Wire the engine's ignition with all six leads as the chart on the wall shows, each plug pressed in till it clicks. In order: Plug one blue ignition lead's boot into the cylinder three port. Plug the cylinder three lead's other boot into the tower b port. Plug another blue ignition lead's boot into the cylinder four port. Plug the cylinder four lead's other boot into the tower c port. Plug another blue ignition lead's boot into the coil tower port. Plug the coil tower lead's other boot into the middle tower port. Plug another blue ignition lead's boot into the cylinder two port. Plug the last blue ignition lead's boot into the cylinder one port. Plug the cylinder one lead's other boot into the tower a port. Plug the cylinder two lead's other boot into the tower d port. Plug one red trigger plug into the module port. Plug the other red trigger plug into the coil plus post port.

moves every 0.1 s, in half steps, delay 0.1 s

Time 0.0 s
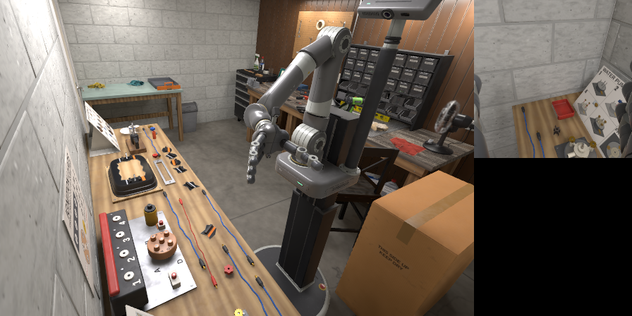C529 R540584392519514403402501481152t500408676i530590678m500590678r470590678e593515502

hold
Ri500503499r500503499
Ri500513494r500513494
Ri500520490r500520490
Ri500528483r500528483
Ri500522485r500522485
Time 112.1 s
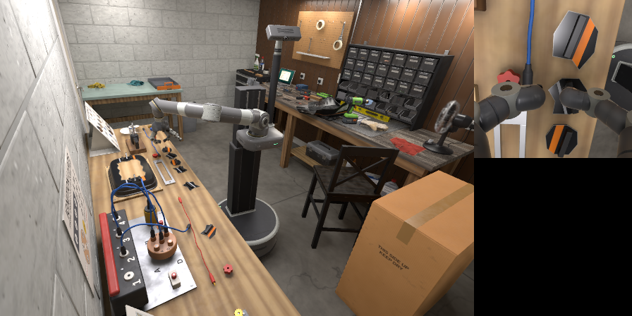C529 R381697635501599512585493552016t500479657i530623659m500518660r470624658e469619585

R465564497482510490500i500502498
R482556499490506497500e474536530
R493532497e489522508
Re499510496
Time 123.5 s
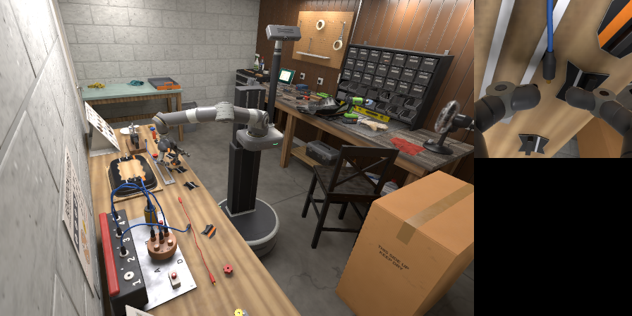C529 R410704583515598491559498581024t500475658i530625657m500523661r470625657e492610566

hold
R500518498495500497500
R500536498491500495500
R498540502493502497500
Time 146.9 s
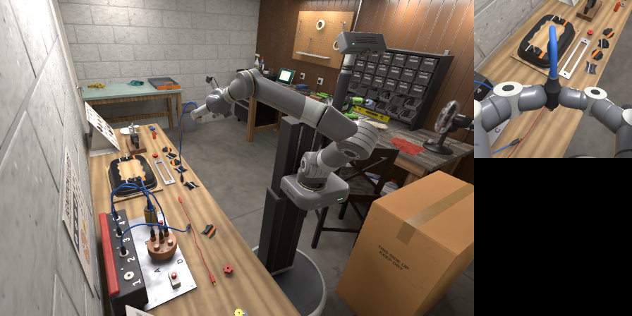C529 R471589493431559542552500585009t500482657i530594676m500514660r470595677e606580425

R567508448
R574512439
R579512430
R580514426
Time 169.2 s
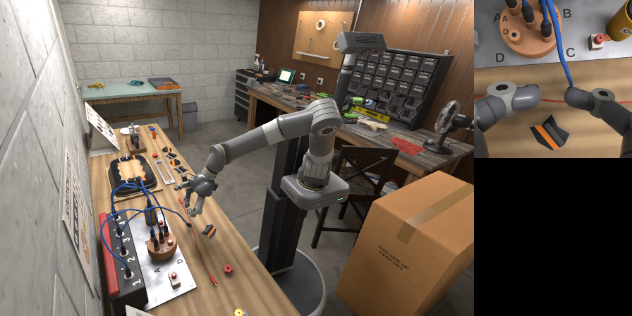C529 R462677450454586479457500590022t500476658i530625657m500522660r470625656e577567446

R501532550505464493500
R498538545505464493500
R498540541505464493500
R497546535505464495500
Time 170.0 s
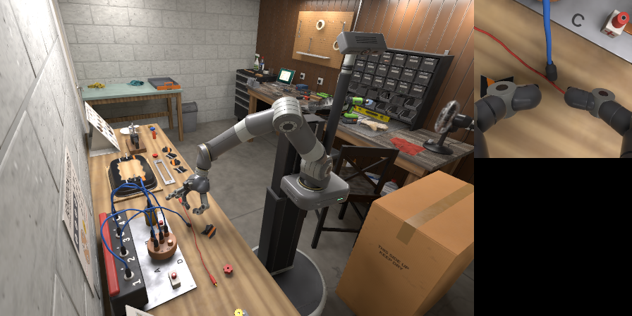C529 R462695467478591466416500554022t500476658i530625657m500522660r470625656e550573459

R493548497506472497500
R495528497504484499500
R500508498500496500500
hold
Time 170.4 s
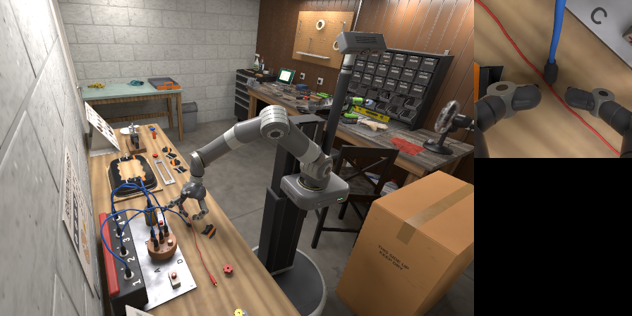C529 R460705466487593466407500536022t500476658i530625657m500522660r470625656e541580460

hold
R500520498487500506500t500497500m500503500
R497538494475500512500
R495534491481500509500
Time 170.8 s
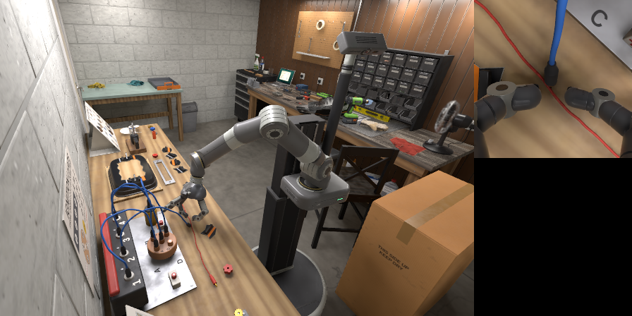C529 R460708466485590460407500536024t500475658i530625657m500523660r470625656e538581464

R493520481
R495514477498500500500
R495512482
hold
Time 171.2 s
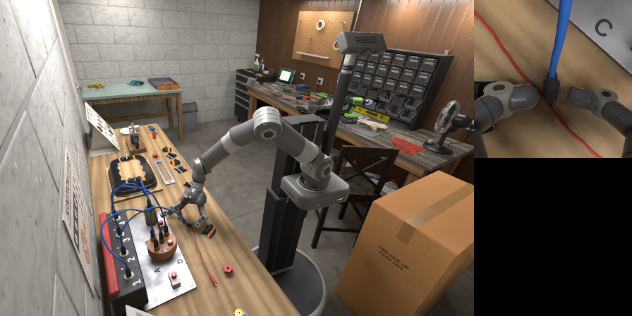C529 R459712462483587454407500536028t500473658i530625657m500524660r470625656e536583464

R500502498
hold
hold
Re501504492
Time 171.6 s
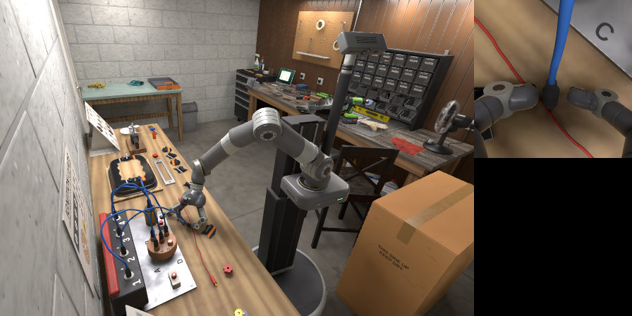C529 R458713461482587454407500536028t500473658i530625657m500524660r470625656e536584464

Re502514473
Re504526457
Re505532451
Re505534449
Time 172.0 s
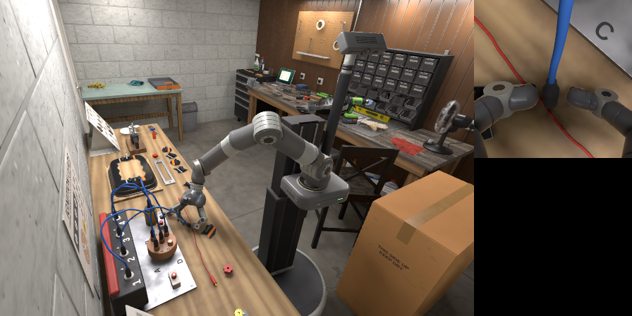C529 R458713461483587454407500536028t500473658i530625657m500524660r470625656e536587458

Re503540449
Re503542451
Re505544453
Re506548455
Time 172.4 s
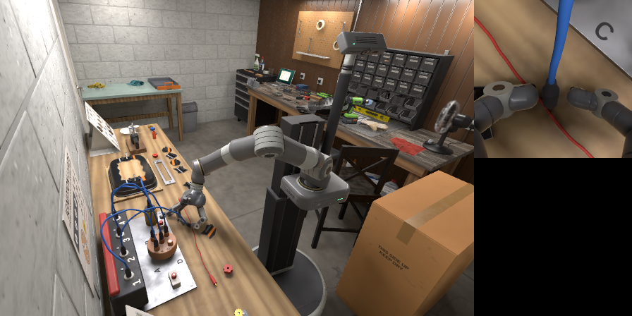C529 R458713461483587454407500536028t500473658i530625657m500524660r470625656e537595447

Re504552457
Re504554459
Re505558461
Re503554467
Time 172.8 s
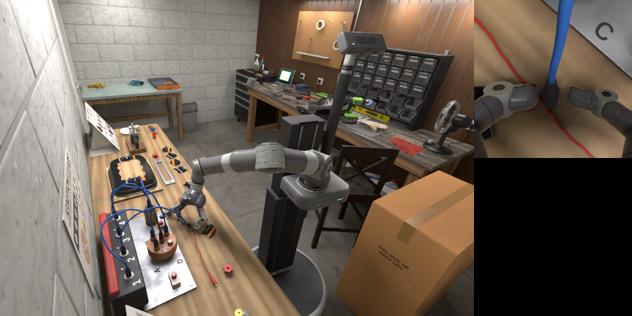C529 R458712461483587455407500536028t500473658i530625657m500524660r470625656e538606437

R500500500
hold
hold
hold
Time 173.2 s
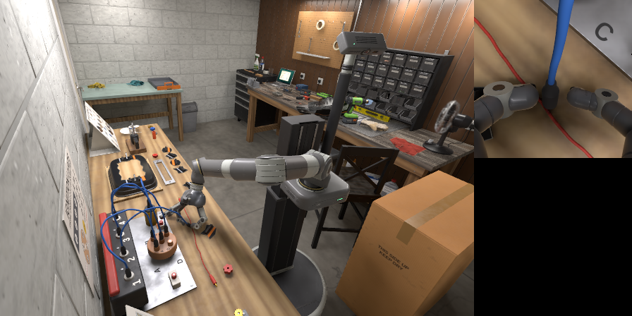C529 R458712461482587454407500536028t500473658i530625657m500524660r470625656e539613433

hold
Re501516492
Re503536481
Re505546477
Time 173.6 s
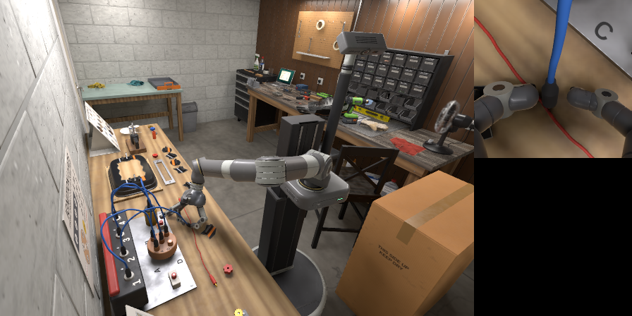C529 R458712461482587454407500536028t500473658i530625657m500524660r470625656e539617431

Re503552479
Re503552481
Re502550486
hold
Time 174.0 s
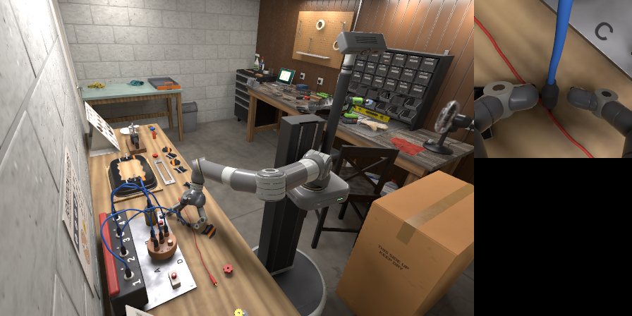C529 R458712461483587455407500536028t500473658i530625657m500524660r470625656e540625428

hold
hold
hold
Rt500504500m500498500
Rt500506500m500495500
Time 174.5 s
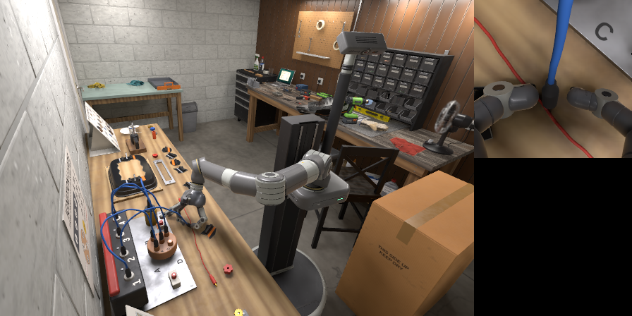C529 R458713461482587454407500536028t500473658i530625657m500524660r470625656e540628427

hold
Rt500504500m500495500
Rt500503500m500495500
hold
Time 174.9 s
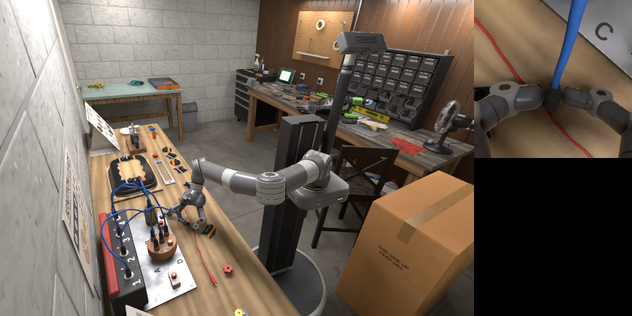C529 R458713461482587454407500536016t500479658i530625657m500518660r470625656e540628427

Rt500503500m500495500
Rt500503497i500498502m500493496r500497502
Rt500510493i500493506m500482489r500493506
Rt500516489i500493506m500474482r500493506
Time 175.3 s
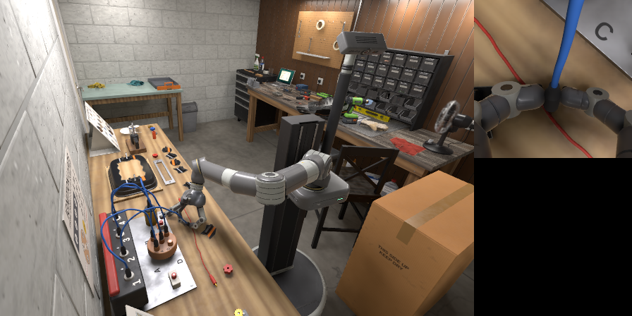C529 R458712461482587454407500536012t500480658i530624658m500516660r470623658e540628427

Ri500492506r500492506
R502484498496508503500t500516491i500492506m500474484r500492506
R501466496492516503500t500516492i500492506r500492506e516492488
R503450490491522505500i500492505r500492505
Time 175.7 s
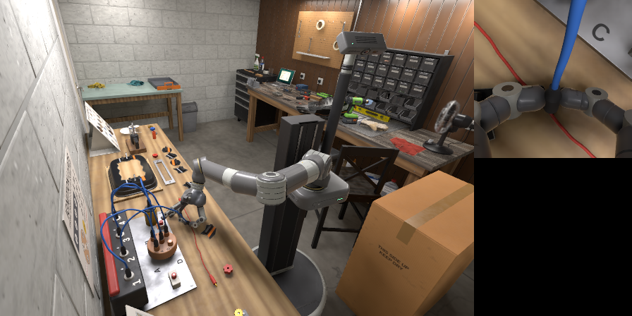C529 R458710461480586453408500540010t500482656i530614665m500515658r470614665e541628426

R502442484489528506500i500492505r500492505
R501438480487532508500i500492505r500492505
R503442477487532508500i500492505r500492505e552496464
R502446471487532510500i500492504r500492505e557510462
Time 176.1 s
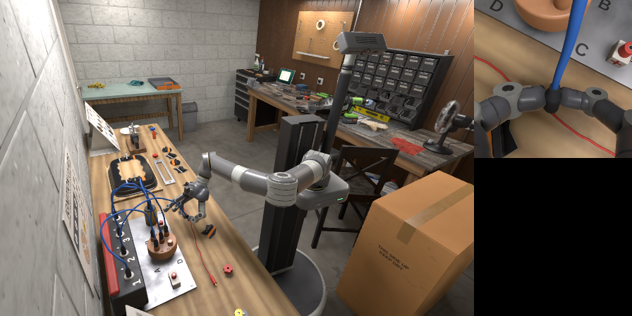C529 R458697457465581452419500559010t500482656i530605672m500515659r470605671e549624421

R501450467489530510500r500493504e563518459
R503454463489530510500
R503456461490532512500i500496502m500473483r500498501
R500462460492532513500
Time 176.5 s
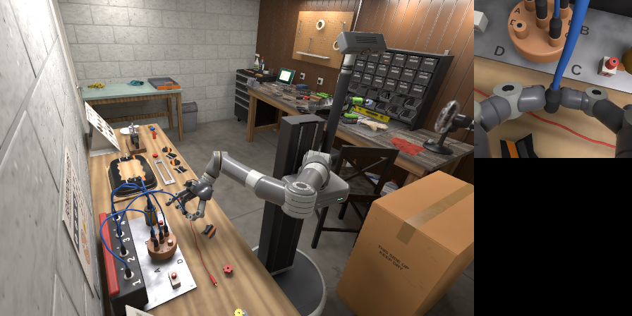C529 R458685449446573457438500578010t500482656i530597675m500515659r470597676e567629410

R500464456492532513500
R499468454492532513500
R499472454494532513500
R496478454494534515500
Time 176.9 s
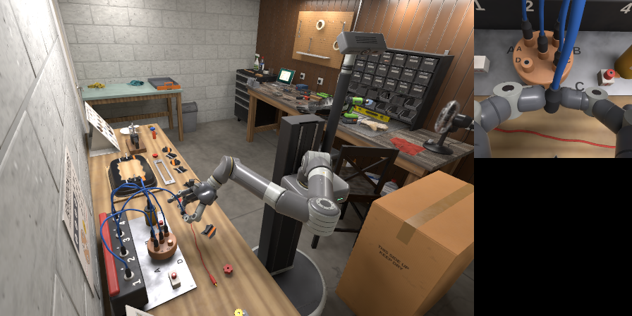C529 R458678441433566467456500590010t500482656i530595677m500515659r470597676e580637404

R491484453494534517500e581576490
R489494453496532517500e572580498
R484504456498532516500e561574503
R477516463498534516500e548568507
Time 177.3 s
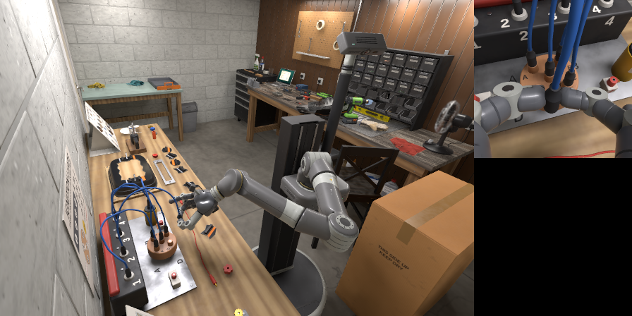C529 R456675431420557483479500598010t500482656i530594677m500515659r470597676e598651402

R471530470498534516500
R469540478500530516500
R470544486502526514500
R479532495501516508500
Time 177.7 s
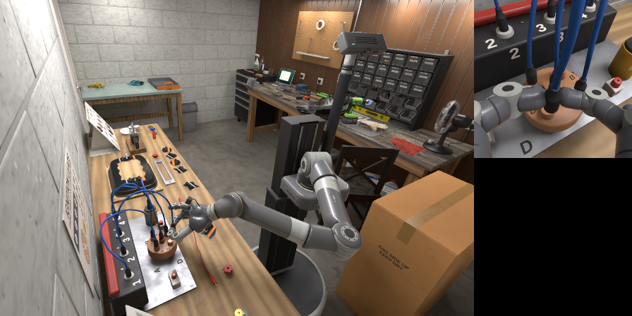C529 R449682425412547502503500600010t500482656i530594677m500515659r470597676e605664403

hold
R498504502502502502500
hold
hold
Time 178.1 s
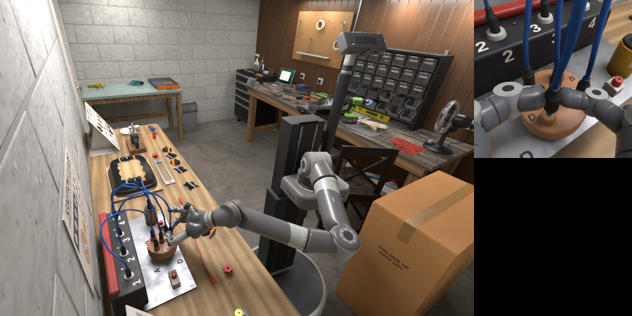C529 R447684425411545507508500600010t500482656i530594677m500515659r470597676e605667404

hold
R500500502
R498502500
R492510499506500499500
R490516499510500497500
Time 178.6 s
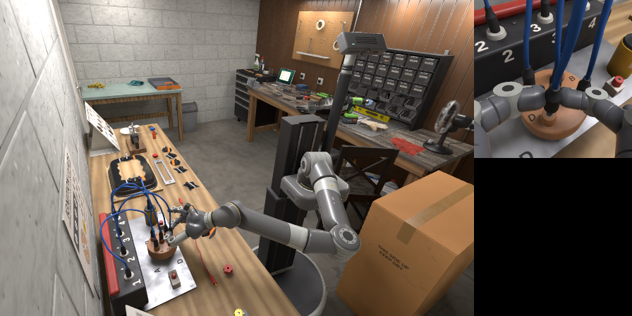C529 R447685425411545508508499600010t500482656i530594677m500515659r470597676e605667404

R494516499
R500514500
R502514500
R500512500
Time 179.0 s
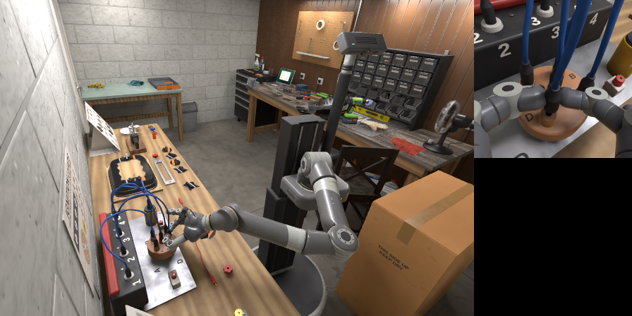C529 R446689425412546509508495600010t500482656i530594677m500515659r470597676e604668404

R500510500
R500510500
R500514500e501520506
R500520500e501520506
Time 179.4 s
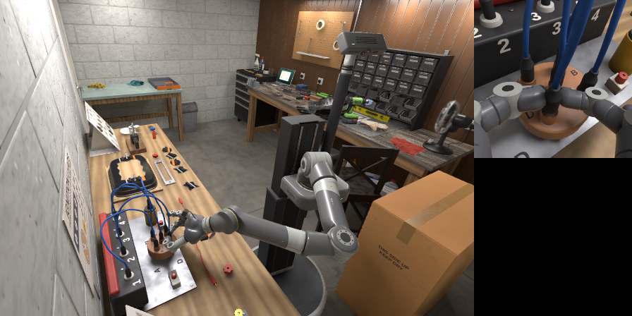C529 R446690425411546509508496600010t500482656i530594677m500515659r470597676e604669405

R500524500
R500526502
R500530500
R498530500500500500500
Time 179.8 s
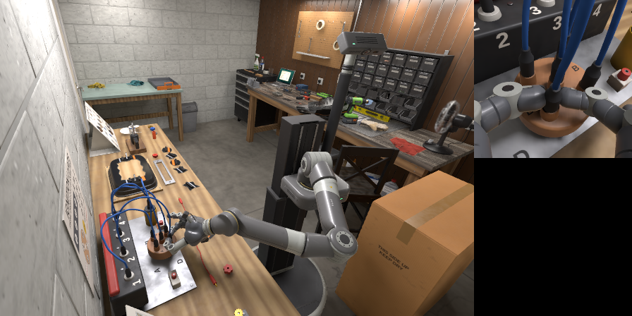C529 R446693425411545509508495600010t500482656i530594677m500515659r470597676e604672405

hold
hold
R498514502t500510495m500483491
R500502502t500502499m500496499
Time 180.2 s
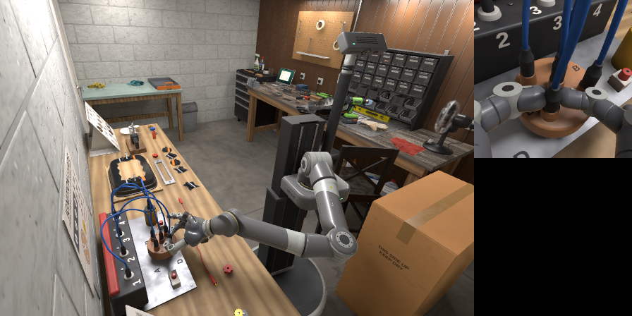C529 R446693425411545509508496600010t500482656i530594677m500515658r470597676e604672405

R498502502t500499500m500501500
Rt500498500m500502500
Rt500497500m500502500
Rt500497500m500502500
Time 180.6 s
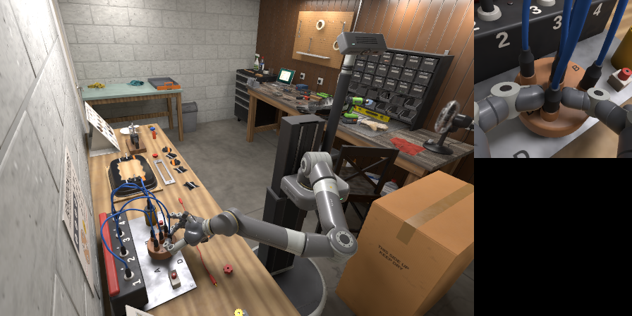C529 R446693425411546509508496600014t500480656i530594677m500517659r470597676e604672405

R500500500t500497500m500502500
R504498499
R520492499t500499500i500506497m500502500r500505497
R536484499500498498500t500500501i500517491m500502500r500515491
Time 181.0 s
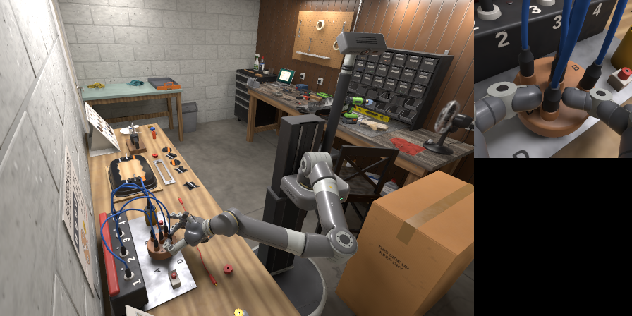C529 R446693425411545509508495600019t500477656i530594677m500519659r470597676e605672405

R545474506501486492500t500499502i500517491m500502501r500520487e528488498
R544466514500474484500i500516490
R538464523499470480500i500512491m500501501r500514490
R532466530501468480500i500510492r500509493
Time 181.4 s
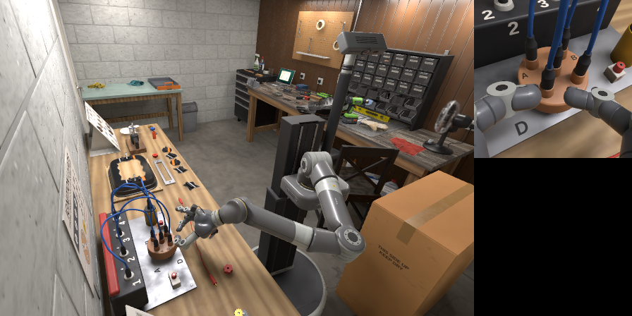C529 R456687426415552498495495600022t500476658i530614666m500521660r470616664e610669405

R523468537503466479500i500509493m500501500r500506495
R516470544505466479500i500506495
R509474551505466479500r500504497e415406496
R504478554505466481500
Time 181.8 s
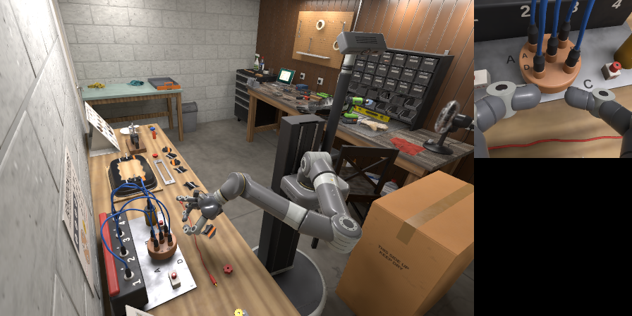C529 R461681434426564480470495595023t500476658i530624658m500522660r470622660e601653402

R496484557507466481500r500502498
R494486559509468480500
R491486562509468480500
R489490562509466480500
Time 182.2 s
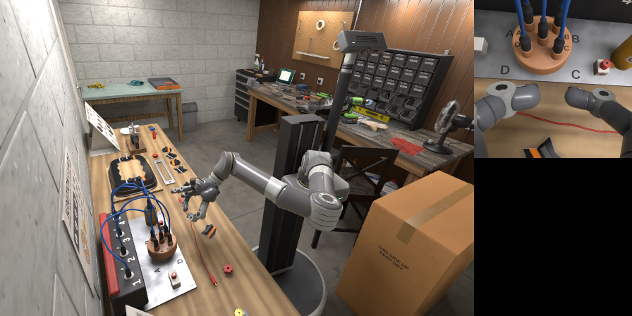C529 R462678446441575468447495585023t500476658i530624657m500522660r470625657e581632405

R485492563512466482500
R482494561514468484500
R482496561514468486500e424446563
R482500561514468486500e428458565
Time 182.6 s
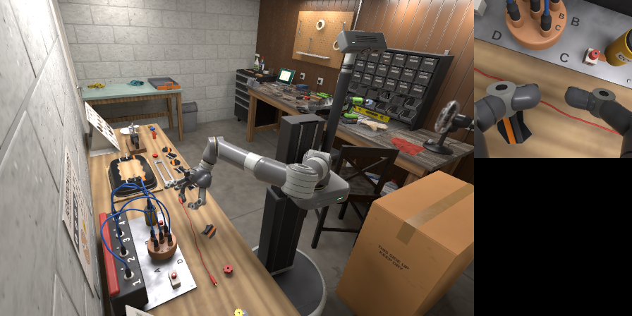C529 R458677461462585462424495565023t500476658i530624657m500522660r470625657e557610420

R480502561516468488500e436466562
R478502560517468490500e440474559
R478508558517468490500e443486557
R478510558519468491500
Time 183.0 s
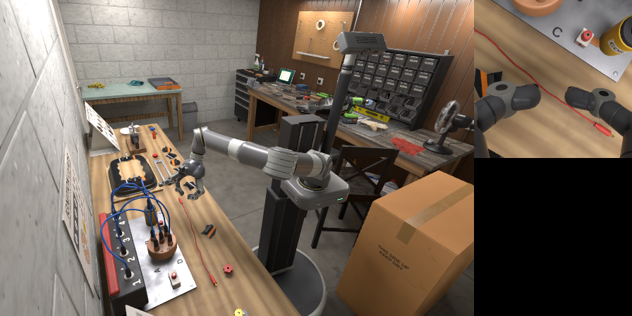C529 R454678474479592466410496544023t500476658i530624657m500522660r470625657e543604434

R478514556519468493500
R477514554520470495500
R475518554520470495500
R477522552520468497500e464520531
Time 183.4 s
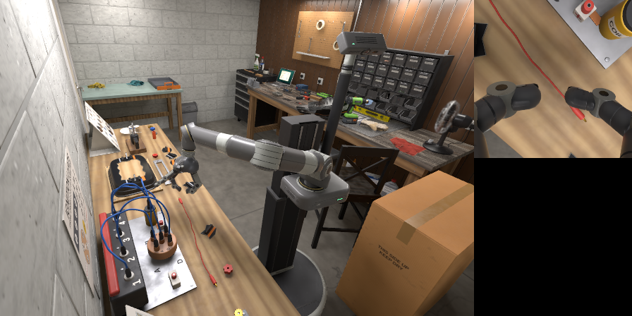C529 R450681485490596474403496523023t500476658i530624657m500522660r470625657e536604442

R477526550520468499500e469524525
R478530547520468499500e475526520
R480532543520468501500e478526513
R481536539518470501500e483528506
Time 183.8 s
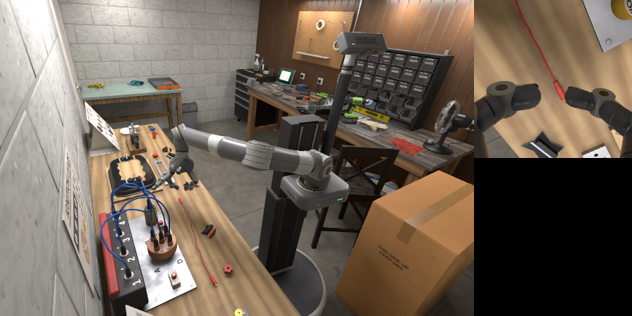C529 R445687497497599487400496497023t500476658i530624657m500522660r470625657e529608449

R483540537519470503500
R485544534519468505500
R486548528519468507500
R487554522519468507500
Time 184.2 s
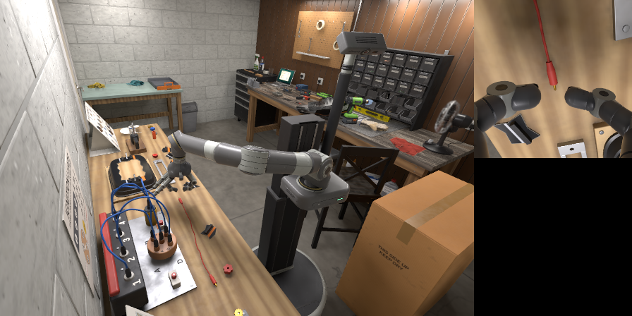C529 R441696505496600500404496473023t500476658i530624657m500522660r470625657e525614450

R492556517520470509500e506538471
R496552513518474510500e510536468
R499530504509484507500e507520481
R500510502
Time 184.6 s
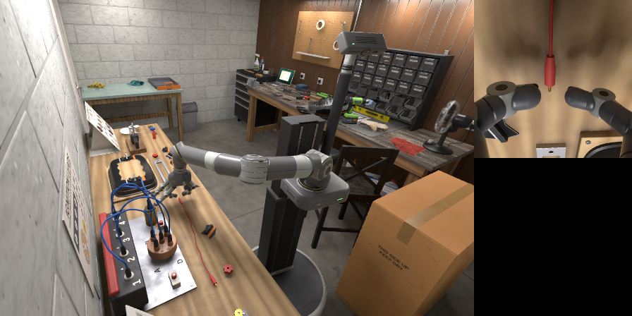C529 R439708509490599511412496452023t500476658i530624657m500522660r470625657e526622445

hold
hold
R500512498502506502500t500499500m500501500
R500524498502512502500
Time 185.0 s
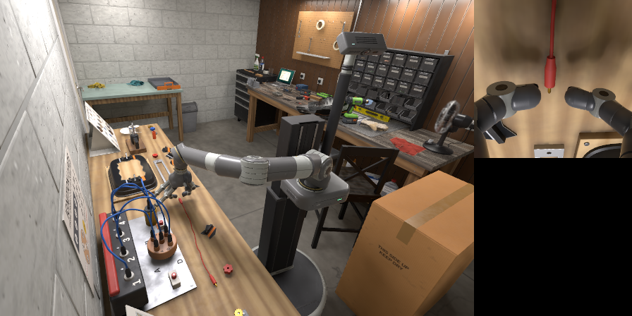C529 R439708509489599511412495452023t500476658i530624657m500522660r470625657e526622445

R499532496
R500532498500506500500
R502526500
R502520500
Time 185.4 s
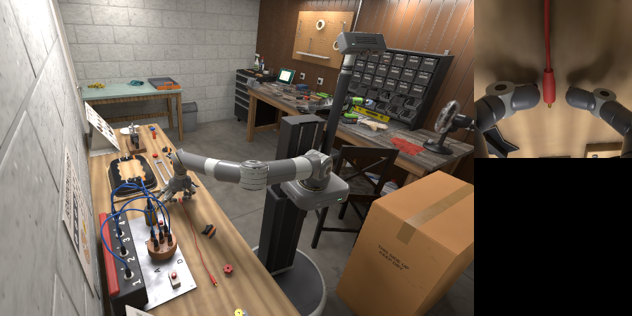C529 R439715508489599513409496458025t500475658i530624657m500523660r470625657e526627444

R500512500
hold
hold
Rt500504501m500495500
hold
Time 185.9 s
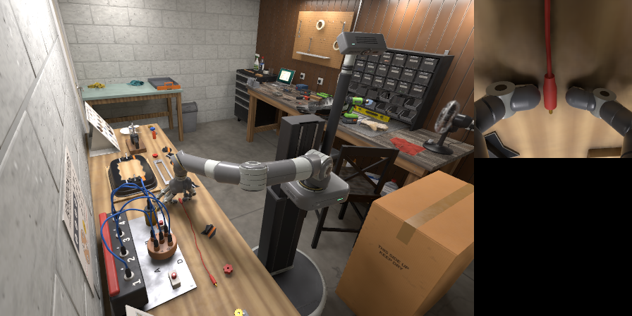C529 R439717508489599513409496458024t500475657i530624657m500523660r470625657e525628444

Rm500495500
Rt500503501m500495500
Rm500495500
Rt500503501m500495500
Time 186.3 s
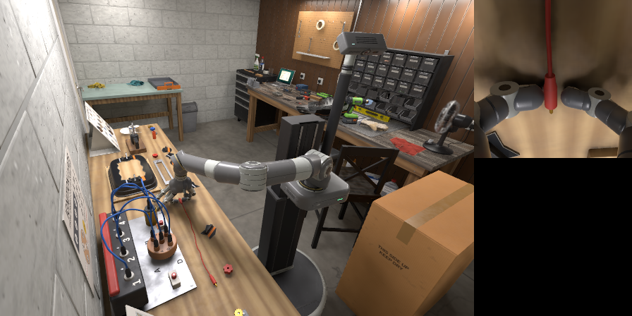C529 R439717509489599513409496458015t500479657i530624657m500517660r470625657e525628444

Rt500503501m500495500
Rt500499501m500499500
Rt500500499i500499500m500497498r500498501
Rt500502498i500496504m500494496r500493506
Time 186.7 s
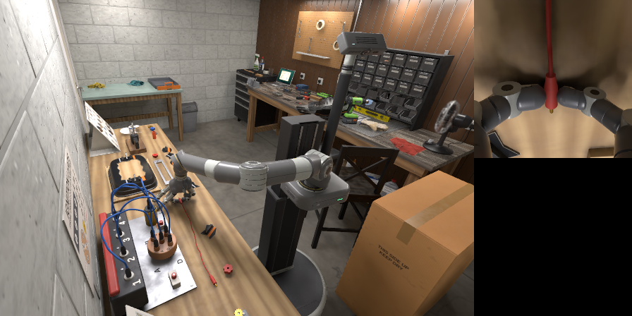C529 R439717509489599513409496458009t500481658i530624657m500514660r470625657e525628444

Rt500504498i500493506m500492495r500493506
Ri500492506m500493496r500492506
R500490498t500504499i500492506m500493497r500492506
R499470496500498498500i500492506r500492506
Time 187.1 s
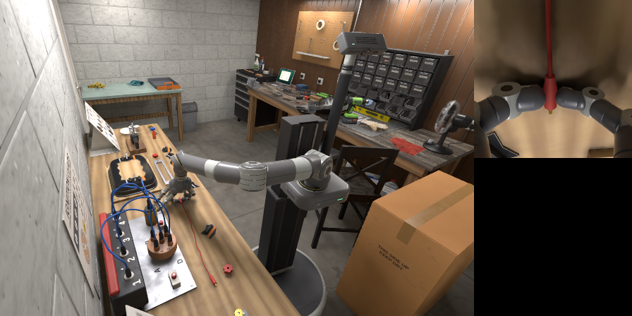C529 R439717509489599513409495458008t500481656i530620661m500512659r470617663e525628444

R499446496497498496500t500505499i500492506r500492505e499474508
R497428494495500495500i500492505m500492497r500492505e498466514
R495414493493502493500i500492505m500492496r500492505e496450527
R497404490488502490500t500505498i500492505m500491496r500492505e493444537
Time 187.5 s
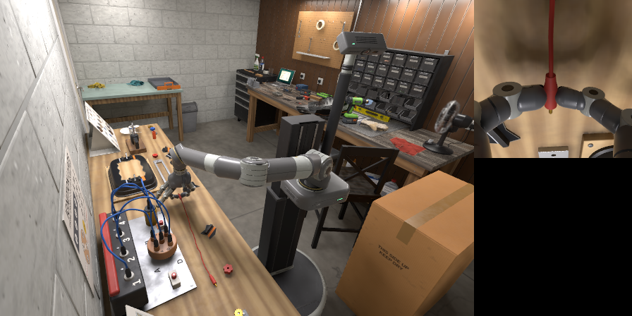C529 R439704507492599510409497458007t500482657i530608669m500512660r470606670e526619447

R497394490486504490500i500492505r500492504e492442546
R496392488484506488500e491442554
R498392488480510489500e487444564
R498392486476512489500r500497501e488448570
